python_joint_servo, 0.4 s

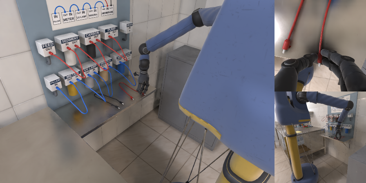R joints 74 36 -111 91 -59 -14 -138, 717 -221 782, 1 0 -100, 21 -98 0, 9, tips 0 -18 176, 15 11 178, -15 16 178. Torso joints 896. Base. Camera -124 678 1644, 58 -58 -57, -69 -73 4
arm.servo_j([1.299, 0.627, -1.945, 1.596, -1.035, -0.242, -2.408])
arm.gripper.move(0.009)
arm.move_thumb(0.000, -0.018, 0.176)
arm.move_index(0.015, 0.011, 0.178)
arm.move_middle(-0.015, 0.016, 0.178)
torso.move(0.896)
base.move(0.000, 0.000, 0.000)

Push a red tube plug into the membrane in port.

arm.servo_j([1.280, 0.690, -1.957, 1.734, -1.030, -0.319, -2.354])
arm.gripper.move(0.000)
arm.move_thumb(0.000, -0.013, 0.175)
arm.move_index(0.015, 0.008, 0.177)
arm.move_middle(-0.015, 0.012, 0.177)
